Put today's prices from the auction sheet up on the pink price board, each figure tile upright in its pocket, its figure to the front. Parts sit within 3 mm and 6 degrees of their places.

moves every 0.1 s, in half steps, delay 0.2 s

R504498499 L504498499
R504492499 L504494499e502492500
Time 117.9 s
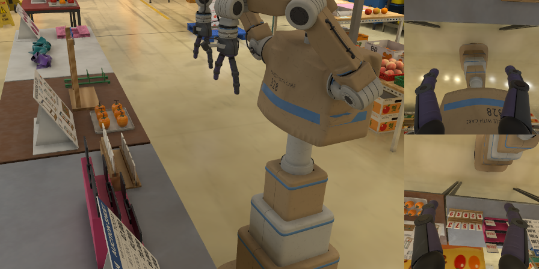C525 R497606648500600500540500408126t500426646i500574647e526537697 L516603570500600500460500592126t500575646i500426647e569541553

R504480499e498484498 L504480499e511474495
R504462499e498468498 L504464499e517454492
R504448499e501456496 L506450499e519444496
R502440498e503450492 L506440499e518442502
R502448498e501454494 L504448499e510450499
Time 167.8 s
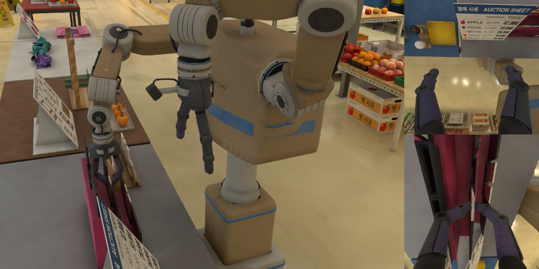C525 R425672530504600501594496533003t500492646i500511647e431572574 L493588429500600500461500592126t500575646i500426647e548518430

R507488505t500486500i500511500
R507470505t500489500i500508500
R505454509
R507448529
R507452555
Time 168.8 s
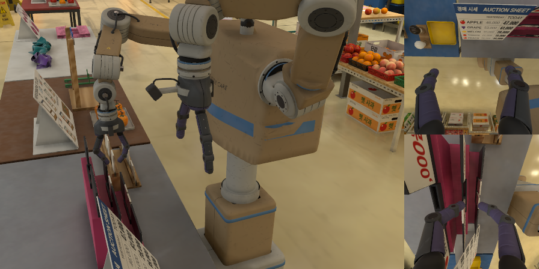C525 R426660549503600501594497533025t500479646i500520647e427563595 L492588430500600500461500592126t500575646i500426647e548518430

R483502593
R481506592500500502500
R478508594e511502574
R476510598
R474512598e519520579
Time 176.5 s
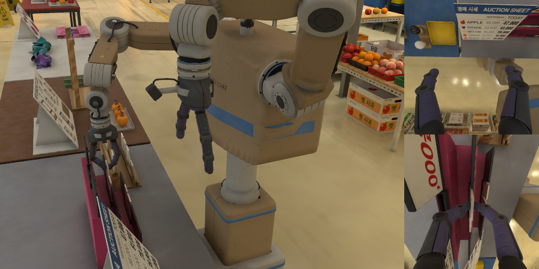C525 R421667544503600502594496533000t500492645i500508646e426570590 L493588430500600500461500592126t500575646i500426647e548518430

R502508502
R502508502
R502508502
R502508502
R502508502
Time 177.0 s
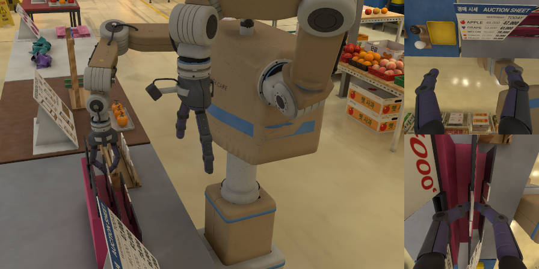C525 R421670544503600502594496533000t500492645i500508646e426572589 L493588430500600500461500592126t500575646i500426647e548518430

R502508502
R502508502
hold
hold
hold
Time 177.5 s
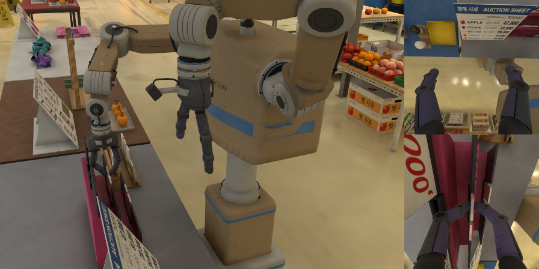C525 R421672544503600501594496533000t500492646i500508646e426574589 L493588430500600500461500592126t500575646i500426647e548518430

Rt500506498i500490496
R502500502t500502499i500498499
R504498502t500498500i500501500
Rt500496500i500503500
R505494505t500493500i500506500
R507490505t500489500i500511500
R505472505t500492500i500509500
R503450506
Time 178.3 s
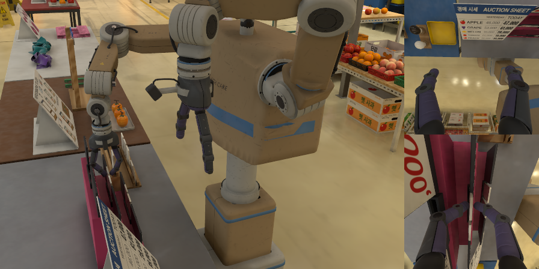C525 R422671544503600501594496533018t500482646i500517646e426574589 L492588430500600500461500592126t500575646i500426647e548518430

R500428520i500502500
R495418538
R492430562e501450561
R494454582e503462575
R495478590
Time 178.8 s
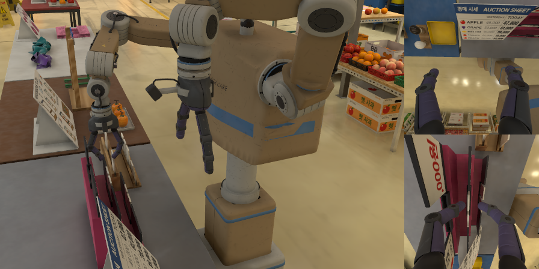C525 R420654553503600501594497533024t500480646i500520646e426563599 L493588429500600500461500592126t500575646i500426647e548518430

R499494593500500500500
R499506593
R500514595
R502522595
R502528597
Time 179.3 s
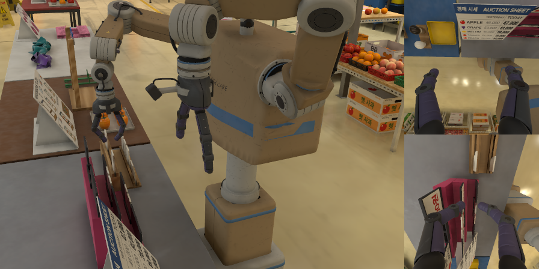C525 R419655577502600501594498533024t500480646i500520646e428562621 L492588430500600500461500592126t500575646i500426647e548518430

R502532597500500502500
R504536597
R504540599e536524569
R504544599
R502546601500500502500e546534568
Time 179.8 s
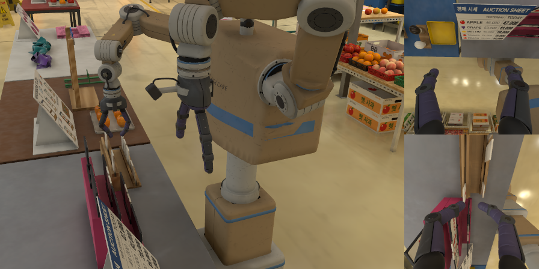C525 R419665602502600500594498533024t500480646i500520646e436568643 L492588430500600500461500592126t500575646i500426647e548518430

R502548601e549540562
R502550601e550540554 Le494500501
R500554601
R496556598
R495556592500500504500
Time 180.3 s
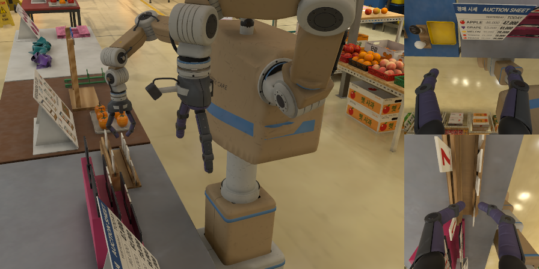C525 R419679628502600500594498533024t500480646i500520646e449577658 L492588430500600500461500592126t500575646i500426647e548518430

R495558572
R494554548
R497546522
R499534506
R502518498
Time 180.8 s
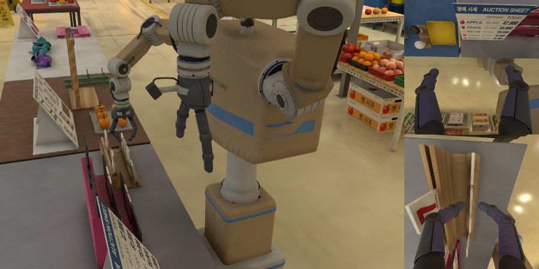C525 R417692642501600500594499533024t500480646i500520646e451582659 L492588430500600500461500592126t500575646i500426647e548518430

hold
hold
hold
hold
hold
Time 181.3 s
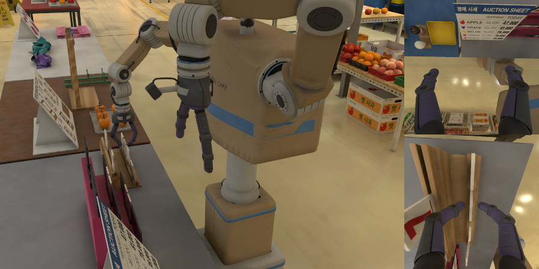C525 R417695642500600500594500533024t500480646i500520646e450583659 L492588430500600500461500592126t500575646i500426647e548518430

R502496496
R503496494
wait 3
Rt500504500i500495500
hold
hold
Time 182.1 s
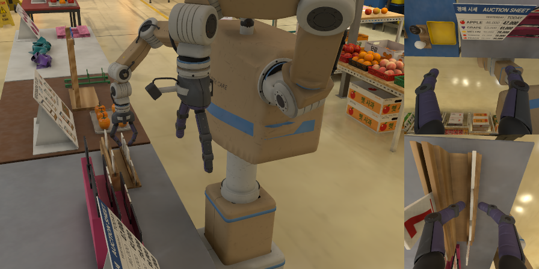C525 R417695642500600500594500533023t500480646i500519646e450583658 L492588430500600500461500592126t500575646i500426647e548518430

Rt500504500i500495500
Ri500495500
Rt500504500i500495500
Rt500504500i500495500
Rt500504500i500495500
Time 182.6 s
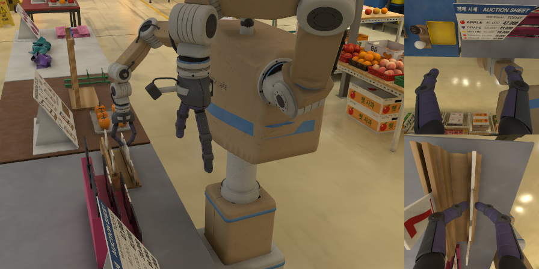C525 R417695642500600500594500533009t500487646i500512647e450583658 L492588430500600500461500592126t500575646i500426647e548518430

Rt500504501i500495500
Rt500502501i500498500
Rt500503498i500494497
Rt500506496i500488494
Rt500510495i500484492
Rt500510495i500486493
R504486499i500486493
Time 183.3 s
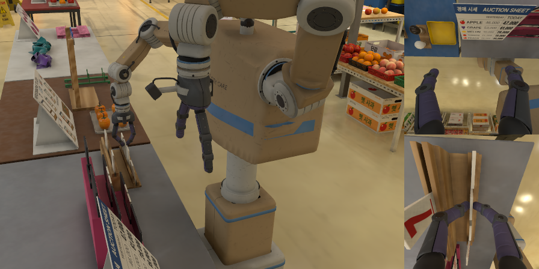C525 R417695642500600500594500533000t500490645i500507646e450583658 L492588430500600500461500592126t500575646i500426647e548518430

R506468499
R515450496
R534436488
R546428471
R545426445
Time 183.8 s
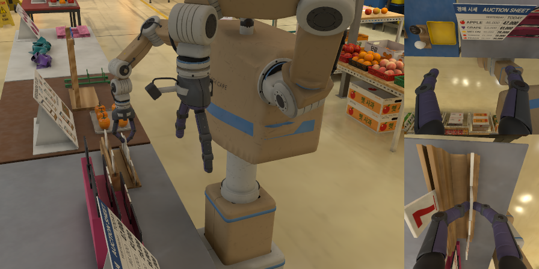C525 R419688641500600500594500533000t500491645i500507646e455580663 L492588430500600500461500592126t500575646i500426647e548518430

R538426424
R527428415
R519432410500500496500
R516434405
R514438405
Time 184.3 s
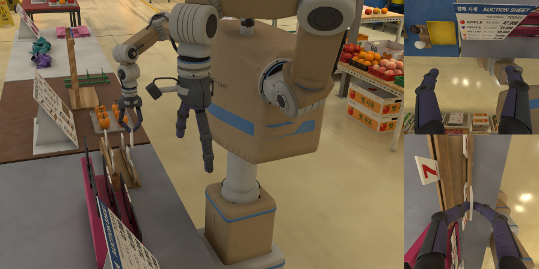C525 R428668623499600500594501533000t500491645i500507646e455577663 L492588430500600500461500592126t500575646i500426647e548518430

R510440404e434454433
R507442408e435436422
R505446412502500498500e441432418
R503450412e451440420
R501452413e462442415
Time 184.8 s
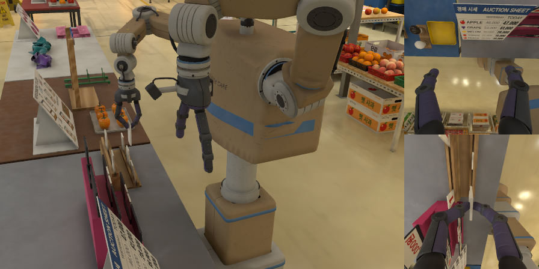C525 R430653599500600500594500533000t500491645i500507646e439564646 L492588430500600500461500592126t500575646i500426647e548518429

R499452413498500498500e470448414
R499452413e476456414
R497456413e482464419
R495458413
R493460412500500498500e492466414
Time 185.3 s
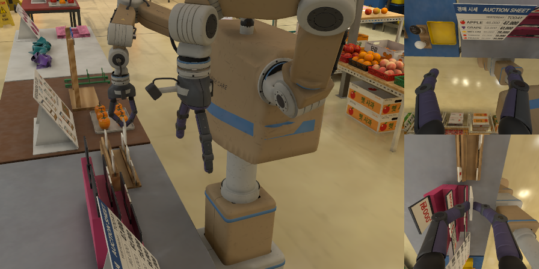C525 R429643579501600501594499533000t500491645i500507646e432552625 L492588430500600500461500592126t500575646i500426647e548518430

R490462414e501462413
R488466416e506466416
R488470420
R485472422
R483478421
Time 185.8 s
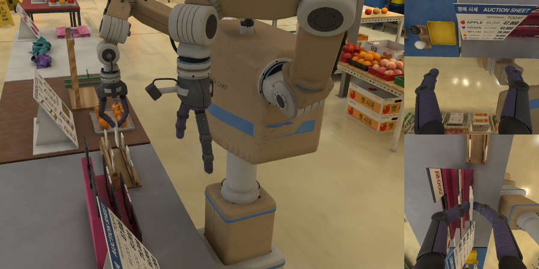C525 R426634556502600502594497533000t500491645i500507646e432543603 L492588430500600500461500592126t500575646i500426647e548518430

R479484423
R477492427498500500500
R472504430
R467520438
R466536447
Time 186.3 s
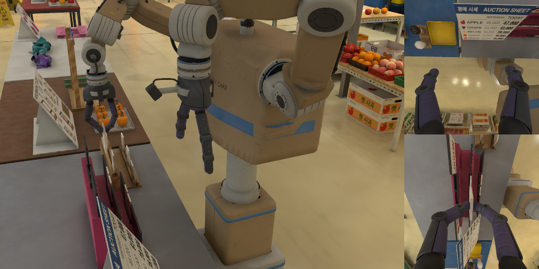C525 R420631533504600501594496533000t500491645i500507646e435544583 L493588429500600500461500592126t500575646i500426647e548518430

R468552466
R474558483500500500500
R484550496
R496532503
R501514506
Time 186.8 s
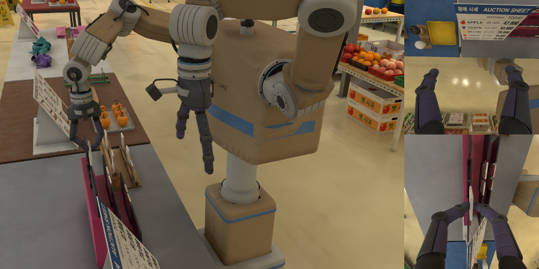C525 R413642524505600502594495533000t500491645i500507646e437555569 L492588429500600500461500592126t500575646i500426647e548518430

hold
hold
hold
hold
hold
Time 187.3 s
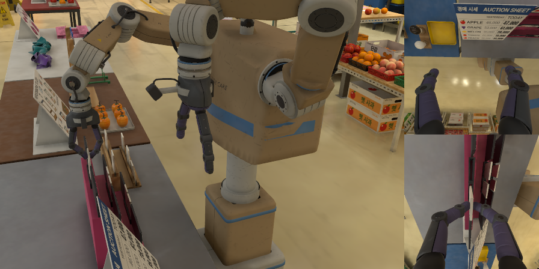C525 R413645525504600501594496533000t500491645i500507646e436556570 L493588429500600500461500592126t500575646i500426647e548518430

R501498506
R501498508
hold
hold
R503498504
hold
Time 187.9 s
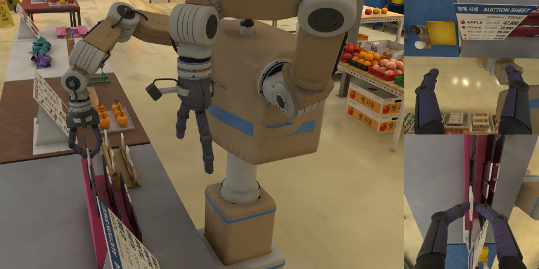C525 R413645525504600501594496533000t500491645i500507646e436556570 L493588429500600500461500592126t500575646i500426647e548518430

R503500504
R505502505
R505506505
R503508504
R501510504
R501510504
R503508504
